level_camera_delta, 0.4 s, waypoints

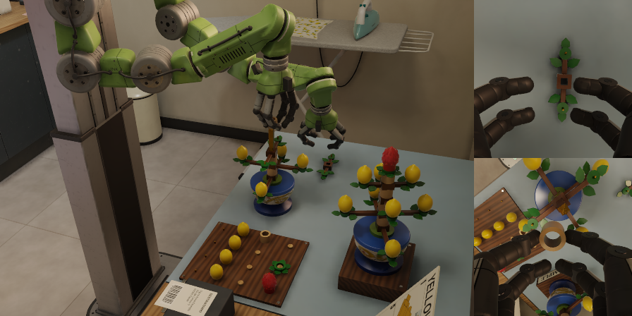R 68 610 1161, 0 100 0, 81 0 59, 23, tips 19 -19 146, 18 19 146, -18 10 143, -18 -10 143. L 221 806 1383, 10 94 31, 94 1 -34, 38, tips 19 27 130, 18 -27 130, -18 -27 130, -18 27 130. Base. Camera 899, -3 52 85, 100 5 0

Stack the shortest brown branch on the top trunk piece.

R506486521501500500486t500507498i500489497m500500500r500500500 L528546522508502495501t500500500i500500500m500500500r500500500 B500500500
